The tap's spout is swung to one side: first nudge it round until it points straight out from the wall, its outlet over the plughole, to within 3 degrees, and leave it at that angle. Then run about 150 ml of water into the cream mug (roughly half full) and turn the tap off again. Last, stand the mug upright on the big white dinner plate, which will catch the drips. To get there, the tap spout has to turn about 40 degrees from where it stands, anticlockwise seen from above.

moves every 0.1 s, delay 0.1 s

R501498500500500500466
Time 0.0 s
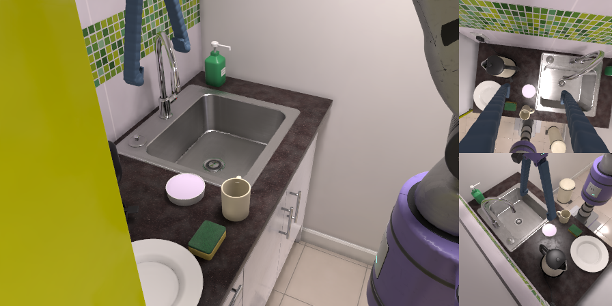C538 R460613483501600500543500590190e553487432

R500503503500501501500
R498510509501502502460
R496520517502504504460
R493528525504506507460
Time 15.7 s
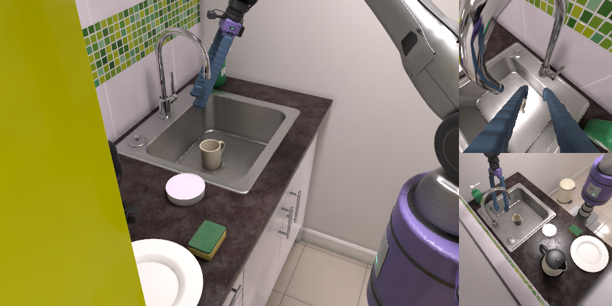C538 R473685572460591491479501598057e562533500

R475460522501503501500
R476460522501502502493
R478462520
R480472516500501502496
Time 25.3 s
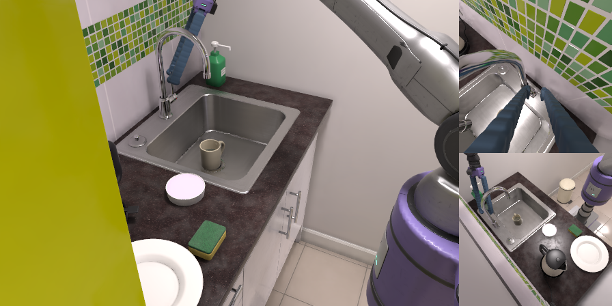C538 R451672586459591492483501599039e551553505

R509482500500500500503
R514476499500499500500
R518477497500497500516
R521493492500494500500
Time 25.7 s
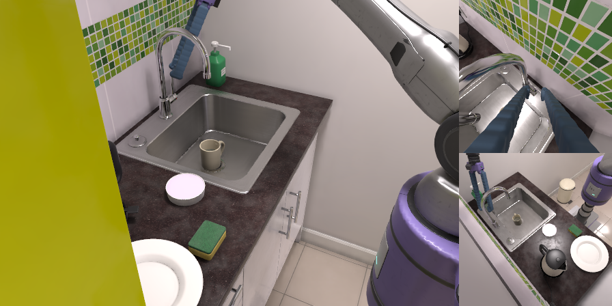C538 R455665586459591492482500598047e554548504

R523512486500490500516
R525527480500488499500
R527533477500487499516
R528534475500488499500
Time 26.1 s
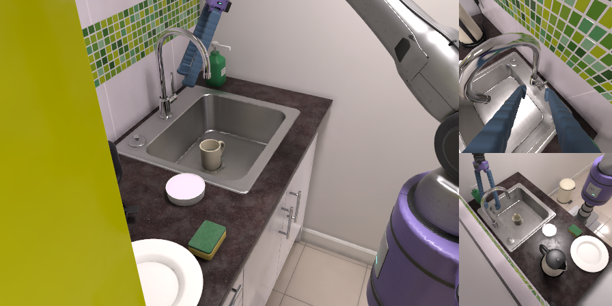C538 R465672579461591487468500595077e558543504

R529534476500489498514
R530534476500490498500
R530535475500491498512
R531534476500493499500
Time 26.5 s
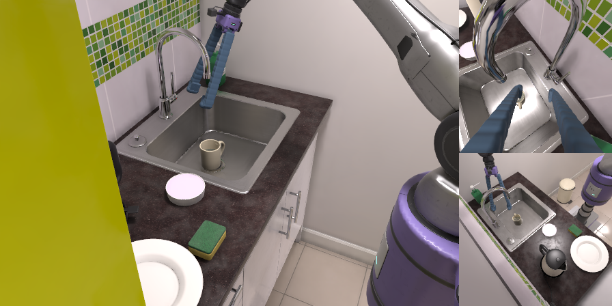C538 R477688569464591481454500589106e561541505

R530532476500494499511
R529530477500494498500
R526527479500495498504
R521521483500496498500
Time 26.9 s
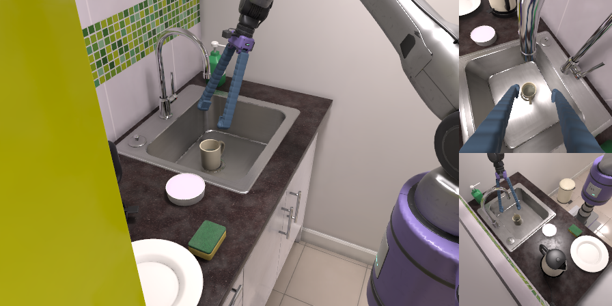C538 R489702559466592479446500584128e565539505

R515513489
R508505494
R503500497500499499500
hold
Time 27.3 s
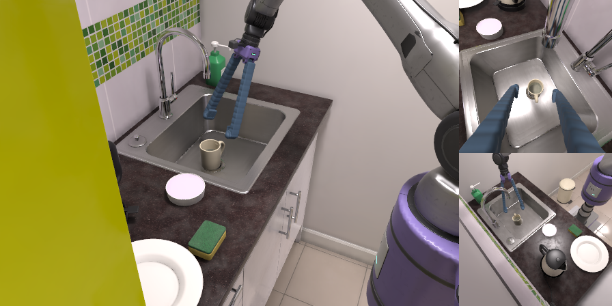C538 R494708555467592478443500582128e566539506

hold
R498506498
R495514496
R492522494
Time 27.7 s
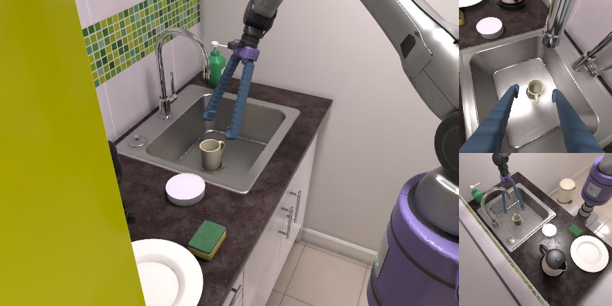C538 R494710555468592478443500582128e565539506

R491527493
R490530492
R489531491
R490527493
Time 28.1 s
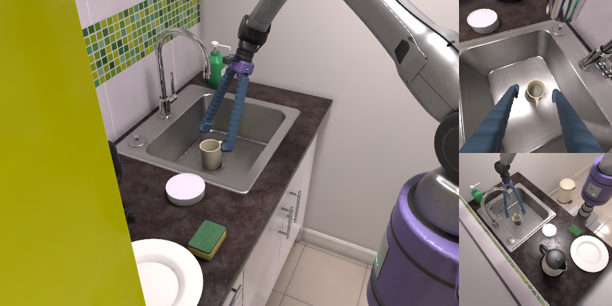C538 R489724551468592477443501582128e559550508

R493522494
R495516495
R496512496
R498506498
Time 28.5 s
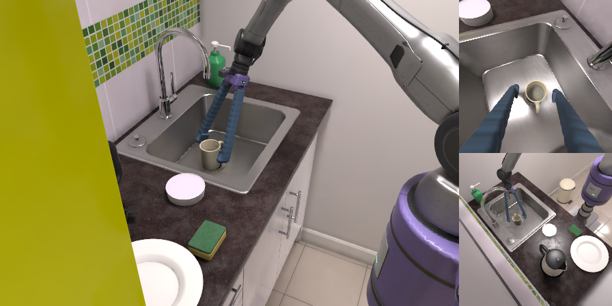C538 R486732549468592477443501582128e557554509

R500500499
hold
R500497500500500500460
R500498500500500500460
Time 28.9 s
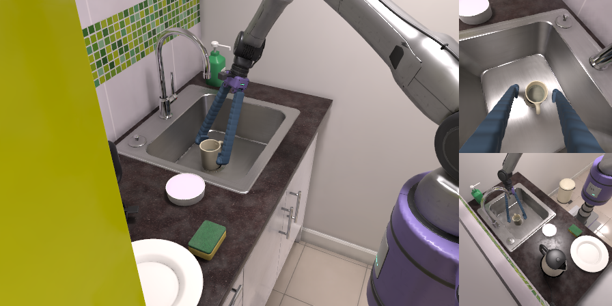C538 R486733549468592477443500582127e556555509

R500499500500500500460
R501498499500500500460
R501498500500500500475
hold
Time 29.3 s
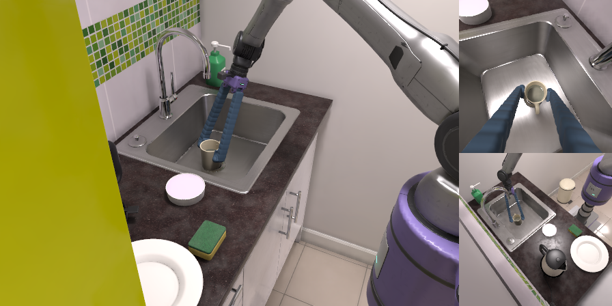C538 R486733549468592477443501582082e556556509

hold
hold
R501488499
R501476498
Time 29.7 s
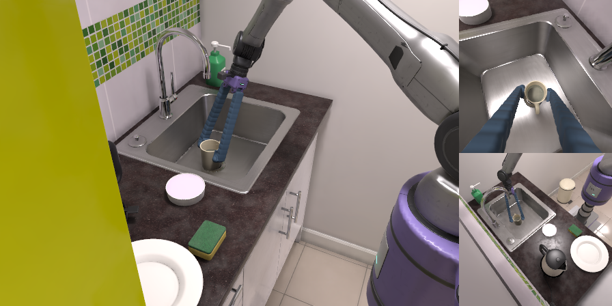C538 R486732549468592477443501582081e556555509

R502461493
R504454486500500500500
R506454476
R508457466
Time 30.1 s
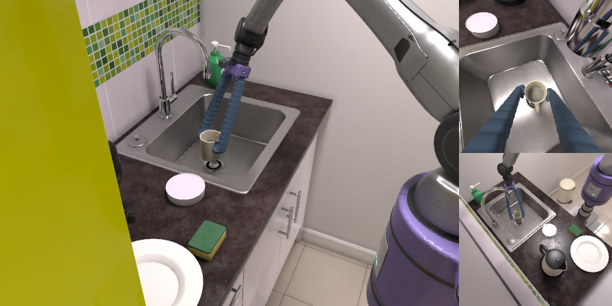C538 R486718545467592479444499583081e558543504

R509461458
R509463455
R509465454
R508466453
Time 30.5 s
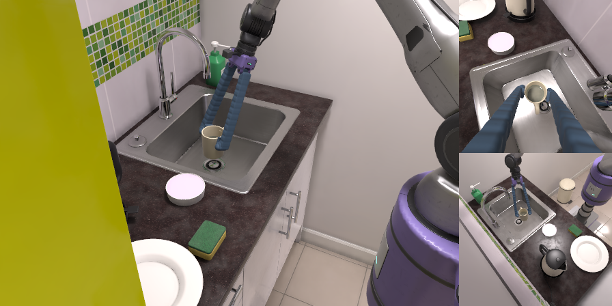C538 R490702527467592480444498583081e561523492

R507467453
R506467452
R504468452
R503469451
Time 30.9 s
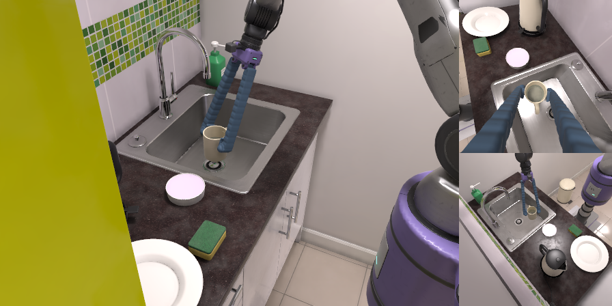C538 R493689507467592479444499583081e565506478

R501471450
R499472449
R495476449
R489480448
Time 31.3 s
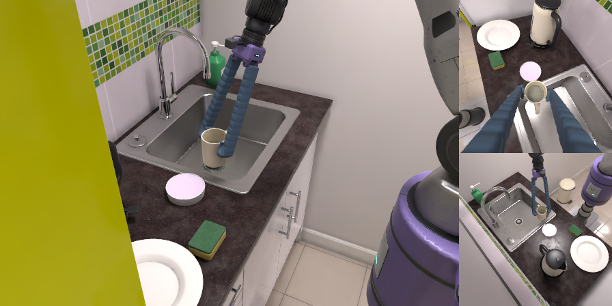C538 R493678486468592479444499583081e567493461

R482488449
R477494450
R476497449
R478497449
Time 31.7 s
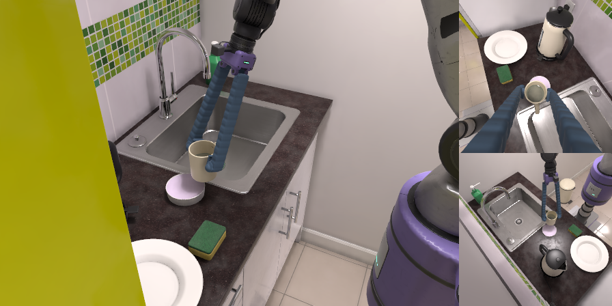C538 R483675461469593479443500582081e563486444

R480496448
R480495448
R481495447
R482495447
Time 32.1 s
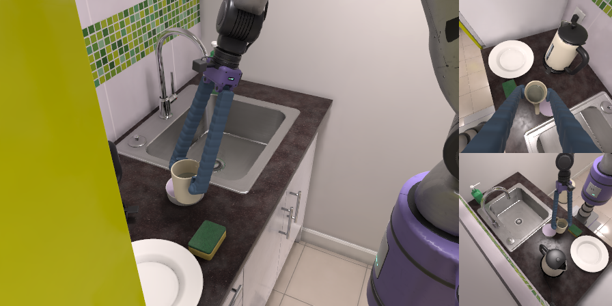C538 R474674438469593479444499583081e558484431

R483495447
R483495447
R483494447
R483494447
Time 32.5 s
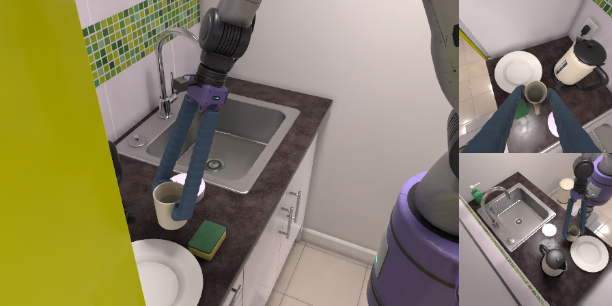C538 R467673415469593479444499583081e554483418

R484494446
R484495447
R484495448
R485498452
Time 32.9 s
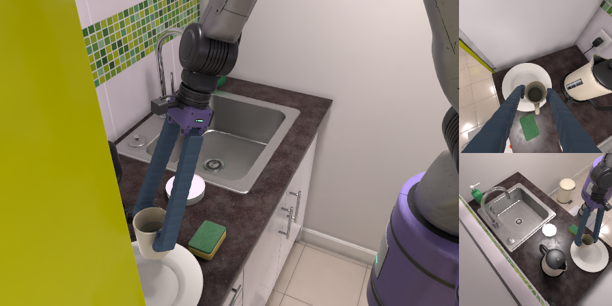C538 R461673395468593480444499583081e552483408

R489508462
R493517474
R496520488
R499518497
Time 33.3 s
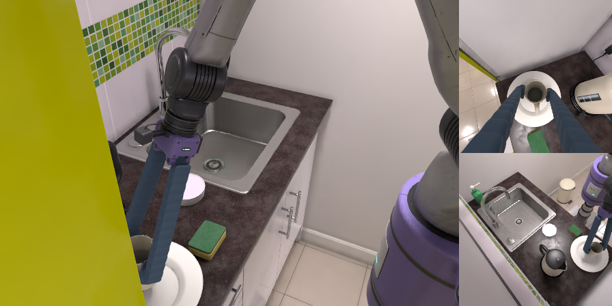C538 R456679380468592479443500582081e543487399

R501510501
R502502501
hold
hold
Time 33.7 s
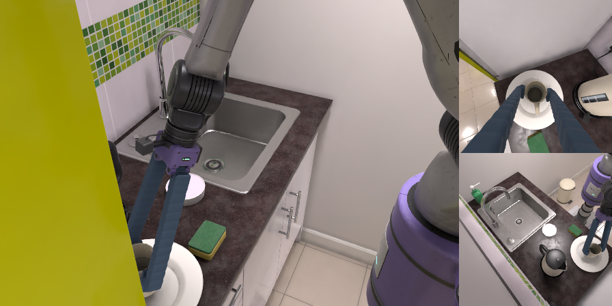C538 R456683380468592478443500582081e541489399

R501503500
R501509500
R500511499
R501510500
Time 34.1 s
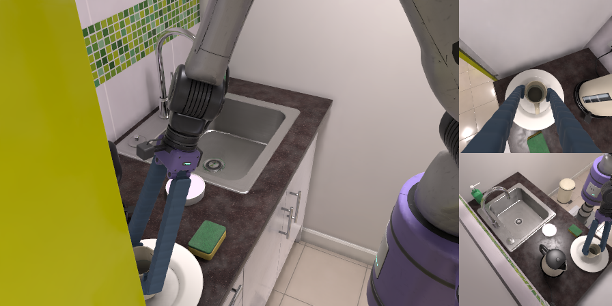C538 R456687380468592478443500582081e538492400

R502507500
R502504500
R501501500
hold
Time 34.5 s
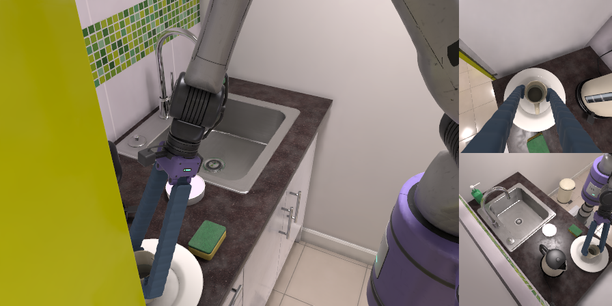C538 R456689380468592477443500582081e536493400

hold
R501502500500500500540
R501502500500500500540
R500501499501500500540
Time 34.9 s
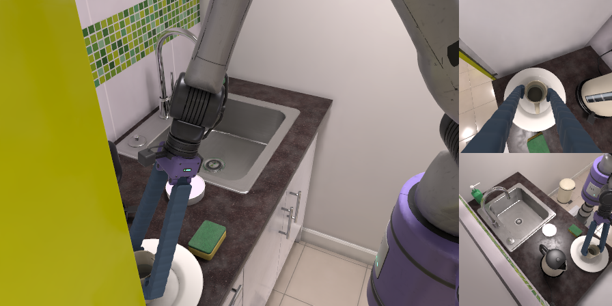C538 R456690380468592477443501582108e535494400

R501498499501500500520
hold
hold
R502494502
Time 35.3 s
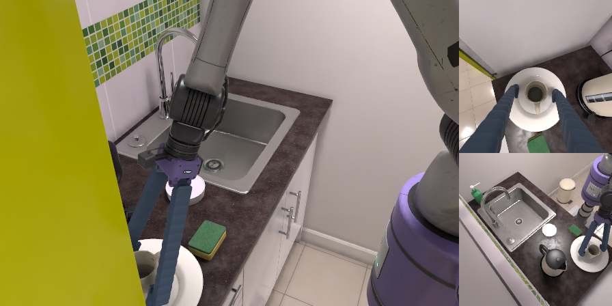C538 R456690380468592478443500582128e535494400

R505485503
R509473505
R513464507
R515457509500500500500
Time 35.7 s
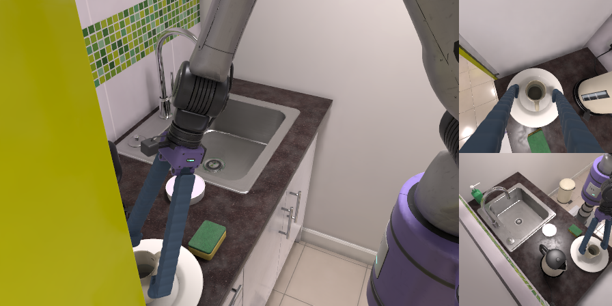C538 R459680382468592478443500582128e545487400

R515454510
R513454508
R512456506
R510462506
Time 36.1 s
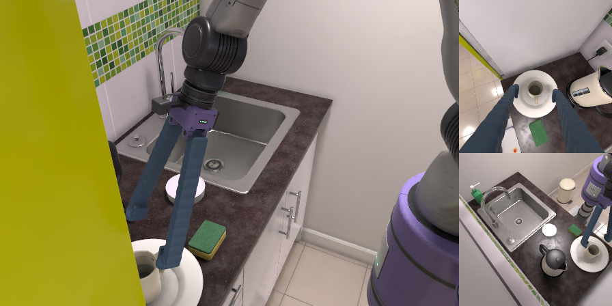C538 R465660386467592478443499582128e564476401

R507471505
R504483503
R501493500
hold
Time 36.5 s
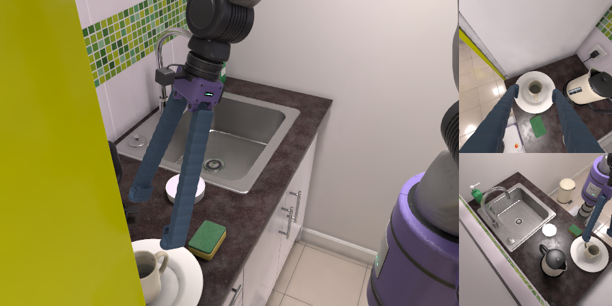C538 R467652387468592478443500582128e571473401

hold
hold
R501498500
hold
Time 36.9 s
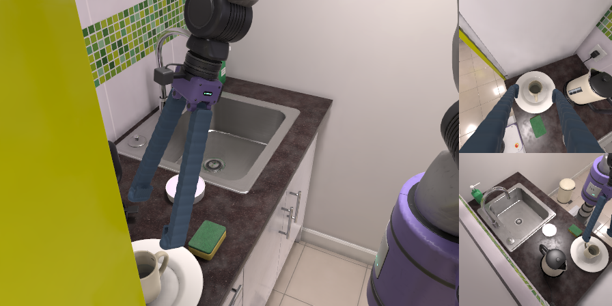C538 R466652387468592478443500582128e571473401

hold
hold
hold
hold
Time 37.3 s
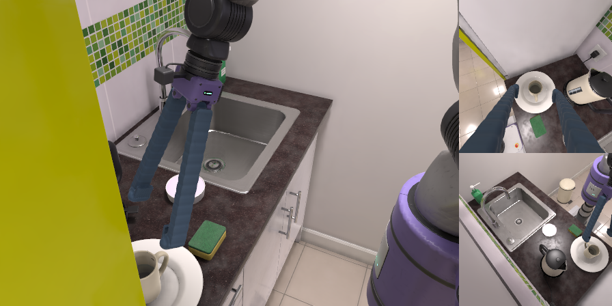C538 R466652387468592478443500582128e571473401

hold
hold
hold
hold
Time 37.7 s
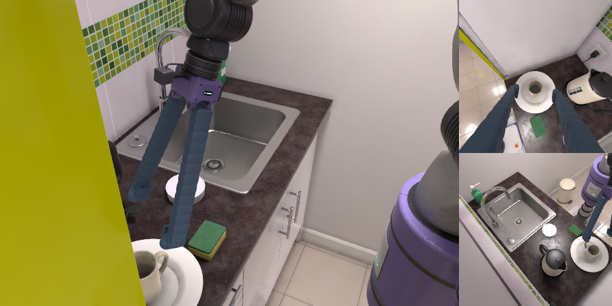C538 R466652387468592478443500582128e571473401

hold
hold
hold
hold
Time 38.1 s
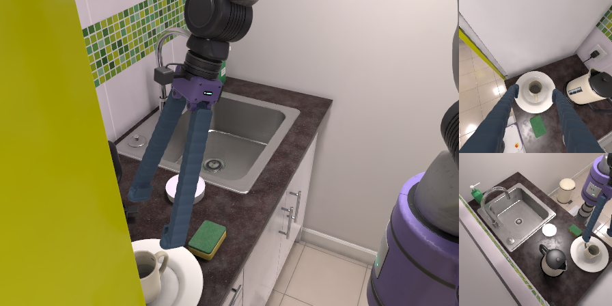C538 R466652387468592478443500582128e571473401

done
